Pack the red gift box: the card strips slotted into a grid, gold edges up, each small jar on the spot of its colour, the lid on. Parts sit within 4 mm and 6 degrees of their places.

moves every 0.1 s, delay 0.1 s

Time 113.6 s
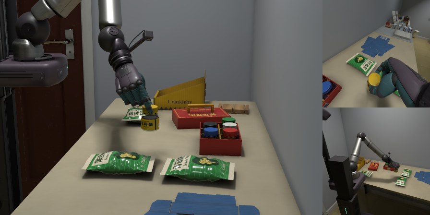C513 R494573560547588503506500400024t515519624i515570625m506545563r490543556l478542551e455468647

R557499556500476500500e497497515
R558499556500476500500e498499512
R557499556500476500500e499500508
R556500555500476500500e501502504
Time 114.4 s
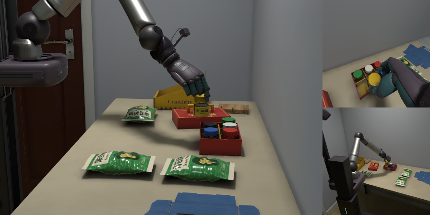C513 R533574598538588527558500418024t515519624i515570625m506545563r490543556l478542551e455469655

R514507515501494500500e507509500
R506505506t500515497e505506500
R501502502500499499500
hold
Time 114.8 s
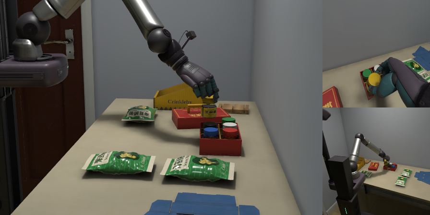C513 R538577603536588530564501423024t515519624i515570625m506545563r490543556l478542551e457471655

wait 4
R499498499
hold
hold
hold
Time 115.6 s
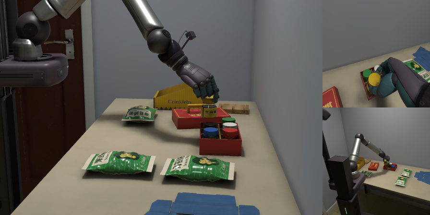C513 R538576603537588530564500423024t514519624i515570625m506545563r490543556l478542551e457472655

R501501499
R503504498
R502511498t502515498
R501518499
R499525500
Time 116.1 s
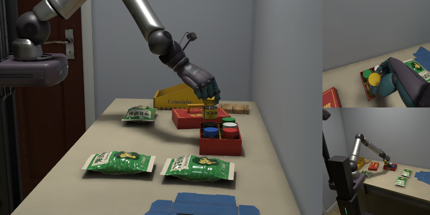C513 R539579603537588530564500423024t514518624i515570625m506545563r490543556l478542551e460475655

R499529500
R499528500
R499525500
R499519500
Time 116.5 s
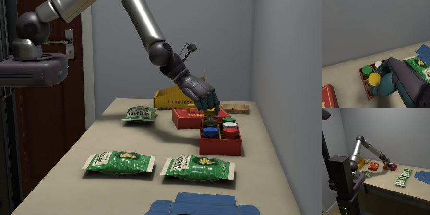C513 R539588603536588530564500423024t515518625i515570625m506545563r490543556l478542551e464481657

R498514500
R499508500
R499505500
R499502500
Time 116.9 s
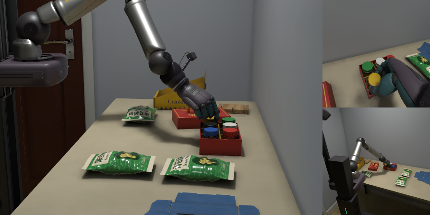C513 R539594603537588530564500423024t515518625i515570625m506545563r490543556l478542551e467486658

hold
hold
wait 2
Rt501508499i501493499
R499498500t499500500i500499500
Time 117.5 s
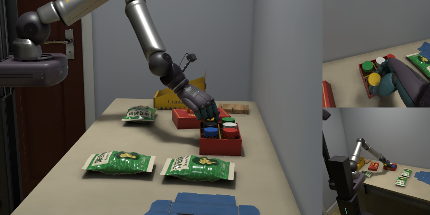C513 R539594603537588530564500423024t515518625i515570625m506545563r490543556l478542551e467487658

R499496500t500498500i500502500
R499492500t500496500i500504500
R499483499t500491500i500512500m500499503r500499502l500499501
R499475500t500490500i500514500m500499506r500497503l501498505
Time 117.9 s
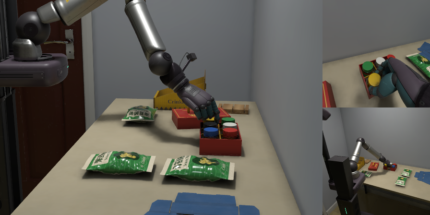C513 R539593603537588530564500423028t515516625i515572625m506545563r490543556l478542551e467486658

R498466507t500494500i500510500m500500506r500498506l500499503
R498462515m500500506r500499504l501499505
R498471522m500500505l501499504
R497485524t500501500m500499504r500500502
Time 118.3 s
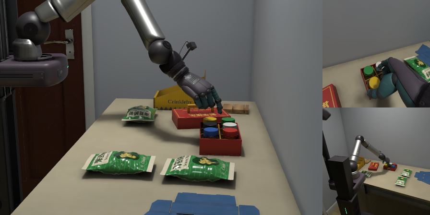C513 R539583605537588530564500423042t515507625i515585626m506544570r490540561l478540555e461477658

R498495518r500500502l500499502
R498499509r500500502
Rr500500502l500500501
Rr500500502
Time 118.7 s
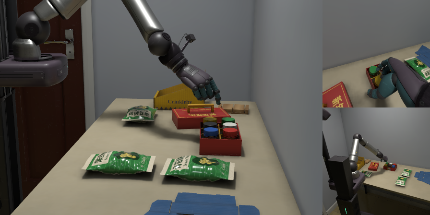C513 R538579612537588530564500423041t515508625i515585626m506543574r490540564l478539559e458473662

Rr500500502
hold
Rt500498500i501503500m499500504
Rt500492500i504510500m499505522
Rt500485500i506516500m498527544
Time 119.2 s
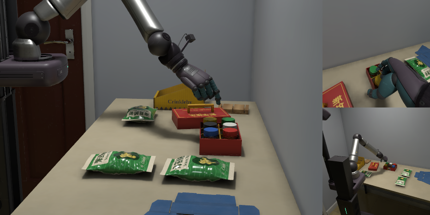C513 R538580612537588530564500423043t515507625i515587626m506543577r490540566l478539559e458473662

Rt500483499i506516499m500552545
Rt501488498i505510498m499555527
Rm502538507
Rm502517499
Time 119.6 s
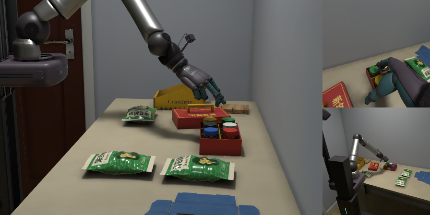C513 R538580612537588530564500423095t515490624i522604625m505596626r490540566l478539559e458473662

hold
Rt500499500i501503499
hold
hold
R499499505500502500500t500508501i500491500m500491500
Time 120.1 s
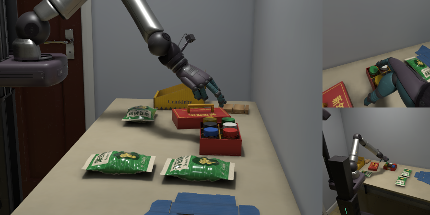C513 R538580612537588530564500423096t515487623i524604625m507606625r490540566l478539559e458473662

R498499511500504500500t500513502i500487501m500487501
R498499520500508500500t500515501i500488500m500487500
R497499528500511500500i500489500m500488500
R496500537500515500500i500488500m500488500
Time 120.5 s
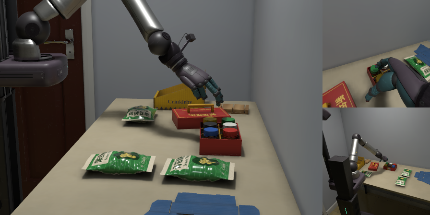C513 R538579615538588529560500420080t515498624i524593625m507594626r490540566l478539559e457473666

R495500544500517501500i500488500m500488500
R494500548500519501500t499502498i500488500m500488500
R494500549500520501500t499509500i500495500m500493500
R495502549500520500500t500511500i500495500m500495500e482503535
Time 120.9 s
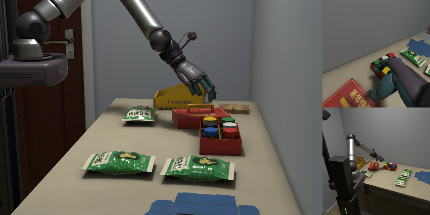C513 R537580631543588520541501409056t515506624i524576626m507578625r490540566l478539559e450473684

R495504548499519500500t500511500m500496500e487503525
R496507542499517500500t500500499i500499500m500499500e492504516
R497509534500514500500t500503499i500496499m500496499r500500499
R497511522500510500500t500504500i500499500m500499500r499500500
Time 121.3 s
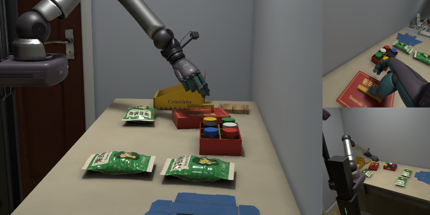C513 R536581645546588510522500402043t515516624i524573625m507574625r490540566l478539559e446474691

R498511513r500500501
R498507506500502500500t500501500r500500501
Rt500506499i500497499m500497499r500500499l501500499
Rt500502500i500501500m500501500r500500499l501500500
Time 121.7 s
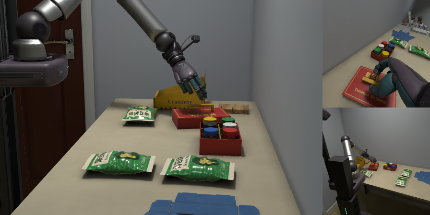C513 R535585651546588506513500401038t515519624i524572625m507573625r490540566l478539559e446477693

Ri500501500m500501500
hold
R500501499t500504500i500496500m500495500
R500508498m500495500
R500515498t500504500i500495500m500495500
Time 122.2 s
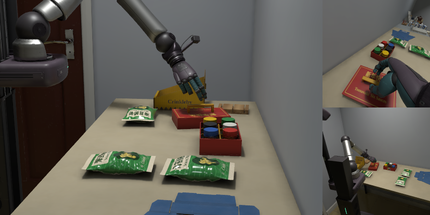C513 R535585651546588506513500401032t515523624i524570625m507570625r490540566l479539559e447478694

R500520497t500504500i500495500m500495500
R499520498i500496500m500495500
R499515498t500504500i500495500m500495500
R499509499t500504500i500495500m500495500
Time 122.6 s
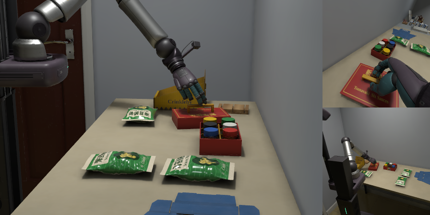C513 R535591651546588506513500401023t515527624i524565625m507565625r490540566l479539559e449482695

R499504499t500504500i500495500m500495500
Rt500504500i500495500m500495500
Rt500504500i500495500m500495500
Rt500499500i500495500m499500500
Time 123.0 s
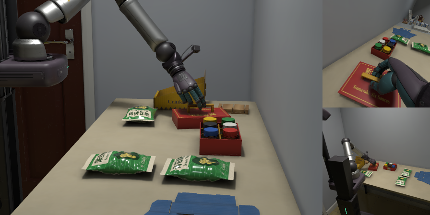C513 R535594651546588506513500401013t515532624i524559625m507559625r490540566l479539559e450484696

Rt500503499i500499499m500498499
Rt500510497i499497498m500496498r500500498l500500499
Rt501516495i499495498m500494497r500500497l500500497
Ri499494498m499494497
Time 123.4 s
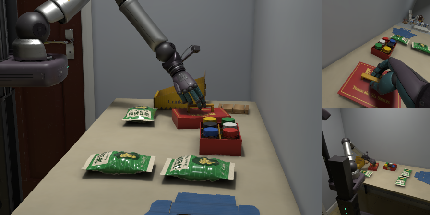C513 R535594651546588506513500401010t515532624i524558625m507557625r490540565l479539559e450484696

Rm499493497r500500497l501500497
Ri498493498r500500497
Rl501501498
R499498499r500500497l500500498
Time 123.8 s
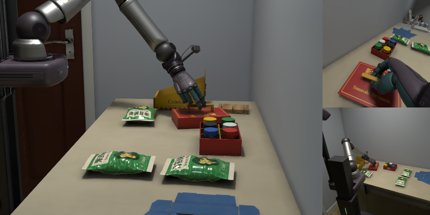C513 R535594651546588506513500401009t515533624i524557625m506557625r490540561l479539555e450484696

R499493499
R499486499r500501497l500500498
R499474499
R499464497
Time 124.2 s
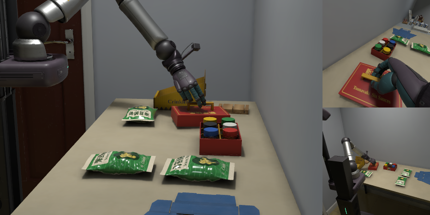C513 R535591651546588506513500401009t515533624i523557626m506557625r490540558l479540553e449483696

R501454489501495500500r500501499l500501499
R503451480501489500500
R505459470501483500500
R506470463500479500500r499501499l500501499
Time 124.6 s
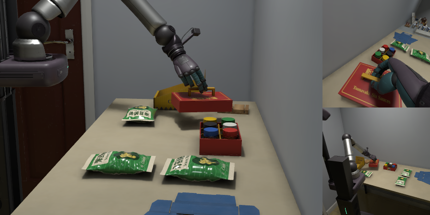C513 R537574646545588512524501403009t515533624i523557626m506557625r490541557l478541552e444468684

R506482460500477500500
R507487459500476499500
R507491459500476499500
R507494459500477500500e511494448
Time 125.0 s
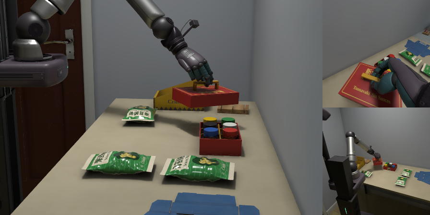C513 R539569633541588524550500413009t515533624i523557626m506557625r490542556l478542551e446463671

R507496460500477500500e510494437
R508496460501477500500e508497433
R508497460501476499500e508503439
R507498460500476499500
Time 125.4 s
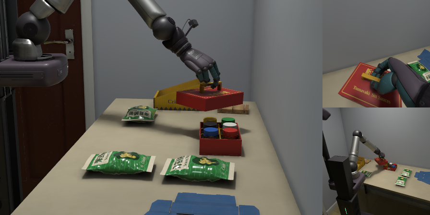C513 R542568621533588533569501428009t515533624i523557626m506557625r490542556l478542551e448462655

R507499460500477499500
R507499460500477500500
R507500460500477500500
R507501460500477500500
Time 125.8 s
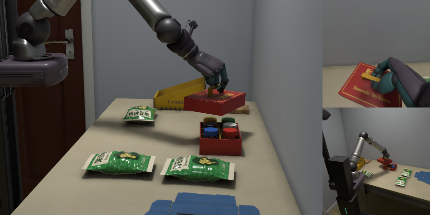C513 R544568608523588541587500451009t515533624i523557626m506557625r490542556l478542551e452466639

R508502461501477500500
R508503462501477500500
R506504467500480500500
R504506473500484500500
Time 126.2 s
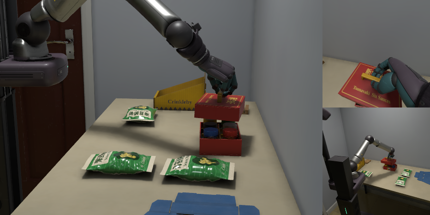C513 R547569594510588546597501477009t515533624i523557626m506557625r490542556l478542551e458477626

R502506482500489499500
R501507489500493499500
R500504495500496499500
R500502498
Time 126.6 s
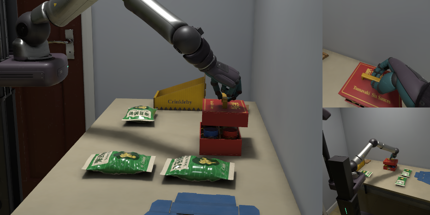C513 R548572588504588547599501490009t515533624i523557626m506557625r490542556l478542551e461486617

hold
hold
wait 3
R499499502
hold
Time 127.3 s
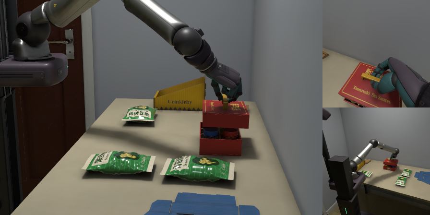C513 R548572587504588547600500491009t515533624i523557626m506557625r490542556l478542551e461488616

hold
hold
hold
R493502502501500499500
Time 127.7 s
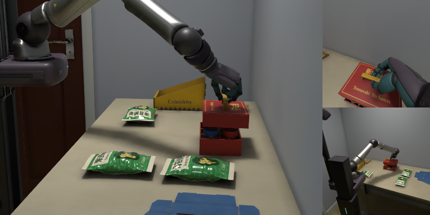C513 R548572588504588547600500491009t515533624i523557626m506557625r490542556l478542551e461488616

R488507504502500498500
R488512503
R493514502
R497515500
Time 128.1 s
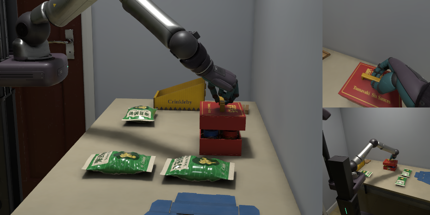C513 R546575589505587548600499491009t515533624i523557626m506557625r490542556l478542551e460487616

R499514500e504509500
R499512501e504509500
R499510501e504508501
R499509500
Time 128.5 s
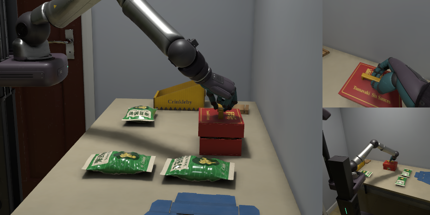C513 R545580589506587549600499491009t515533624i523557626m506557625r490542556l478542551e461489615

R499509500
R499508501
R499507501
R499506500
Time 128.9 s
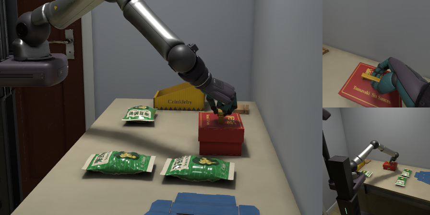C513 R545584589505587549600499491009t515533624i523557626m506557625r490542556l478542551e462492614

R499505500
hold
hold
hold
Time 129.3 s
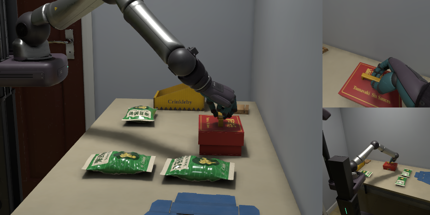C513 R545586589506587549600499491009t515533624i523557626m506557625r490542556l478542551e462493614

Rt501510498i499495498m500495498r500501500
R499498501t500503499i500498499m500498499
R499495501t500499500i500501500m500501500r500499500
R499492501t500497500i500503500m500503500r500499500
R499484500t500496500i500505500m500505500
R498476500t500483500i500518500m500519500r500500503l500499504
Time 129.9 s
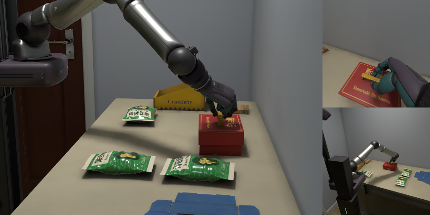C513 R545585589506587549600499491013t515531624i523559626m506559625r490542556l478542551e462492614

R498464501t500478500i500523500m500523500r500499504l500499503
R496455502t500484500i500519500m500519500r500499508l501498505
R489449504l500500503
R479451507l500500503e482462516
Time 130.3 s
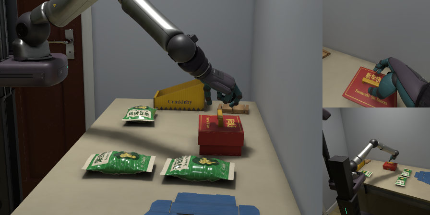C513 R545574589506587548600499491055t515511624i523581626m506581625r490541561l478540554e460486616

R470464511r500500502l500500502e481464516
R467481513e482470514
R471493511500500500500r500500501l501500501e486479509
R478498508l501500501
